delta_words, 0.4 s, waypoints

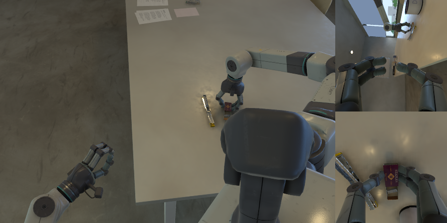R 271 886 844, 0 100 0, 98 0 -19, 27, tips 0 -22 145, 12 22 147, -12 22 146. L -164 703 476, 61 -1 79, 1 100 0, 19, tips 0 19 130, 12 -17 131, -12 -17 131. Camera 905, 0 74 67, 100 -1 0

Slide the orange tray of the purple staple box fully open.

R down 4 tipaway 0 close 15t500505499i500495499m500497500 L right 0i500500500m500500500
